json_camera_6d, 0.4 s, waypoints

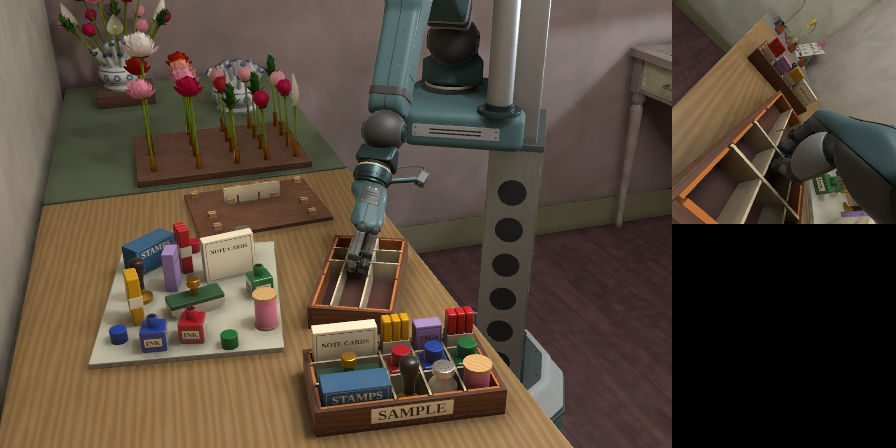R 38 69 1235, -22 92 33, -14 31 -94, 0, tips 15 41 123, 21 52 125, 4 53 124. Base. Camera 637, -2 -90 -44
{"arm": {"position": [0.038, 0.069, 1.235], "rotation": [0.966, 0.250, -0.058, -0.136, 0.305, -0.943], "gripper": 0.000, "thumb": [0.015, 0.041, 0.123], "index": [0.021, 0.052, 0.125], "middle": [0.004, 0.053, 0.124]}, "base": [0.000, 0.000, 0.000]}

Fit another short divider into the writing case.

{"arm": {"position": [0.038, 0.068, 1.235], "rotation": [0.967, 0.249, -0.061, -0.137, 0.305, -0.942], "gripper": 0.009, "thumb": [0.015, 0.034, 0.123], "index": [0.021, 0.060, 0.125], "middle": [0.002, 0.060, 0.125]}, "base": [0.000, 0.000, 0.000]}
